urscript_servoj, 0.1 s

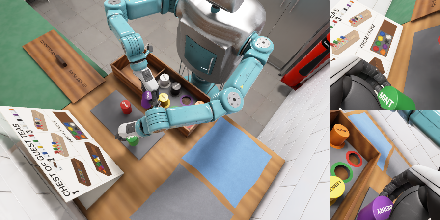R joints 110 23 -79 92 94 -64 -14, 554 15 151, 17 -2 -99, 16 99 1, 40, tips 15 18 124, 21 72 125, 4 74 125. L joints 102 13 -66 47 80 -69 -14, 721 80 112, 0 0 -100, -71 71 0, 40, tips 15 -18 124, 21 -72 126, 4 -73 125. Torso joints 173. Base. Camera 818 319 844, -34 -27 -90, -67 74 3
servoj([1.9197, 0.3997, -1.3772, 1.6000, 1.6440, -1.1214, -0.2440]) # right
rq_move(149) # right
set_thumb([0.015, 0.018, 0.124]) # right
set_index([0.021, 0.072, 0.125]) # right
set_middle([0.004, 0.074, 0.125]) # right
servoj([1.7768, 0.2239, -1.1463, 0.8230, 1.3981, -1.2047, -0.2459]) # left
rq_move(149) # left
set_thumb([0.015, -0.018, 0.124]) # left
set_index([0.021, -0.072, 0.126]) # left
set_middle([0.004, -0.073, 0.125]) # left
set_torso([0.173])
set_base([0.000, 0.000, 0.0000])

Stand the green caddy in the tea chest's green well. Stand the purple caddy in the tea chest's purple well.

servoj([1.9549, 0.3735, -1.3726, 1.6231, 1.6432, -1.1477, -0.0654]) # right
rq_move(188) # right
set_thumb([0.015, 0.034, 0.121]) # right
set_index([0.020, 0.062, 0.123]) # right
set_middle([0.005, 0.068, 0.123]) # right
servoj([1.7971, 0.2262, -1.1365, 0.8250, 1.4032, -1.2298, -0.2462]) # left
rq_move(189) # left
set_thumb([0.016, -0.034, 0.122]) # left
set_index([0.021, -0.062, 0.124]) # left
set_middle([0.004, -0.068, 0.124]) # left
